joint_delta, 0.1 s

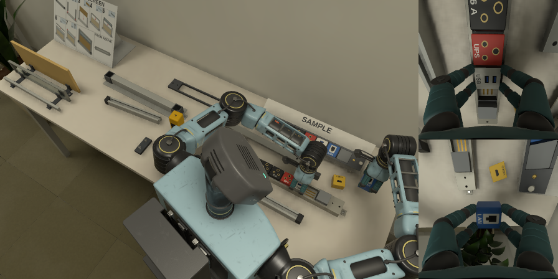R joints 92 37 -89 78 -89 93 -154, 556 -202 881, 0 0 -100, 97 25 0, 37, tips 19 -25 130, 19 28 130, -19 27 131, -19 -26 130. L joints 83 10 -98 86 -97 80 93, 438 -32 763, -1 -1 -100, 96 27 -1, 37, tips 19 26 130, 19 -28 131, -19 -28 131, -19 26 130. Torso joints 591. Base. Camera -145 -217 1902, 34 42 -84, 74 -67 -3

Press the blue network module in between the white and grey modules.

R499499500499500499500485t499532487i502449466m501449465r502549468 L500499500497501501497504t500503500i500497500m500497500r500503500 B500500500
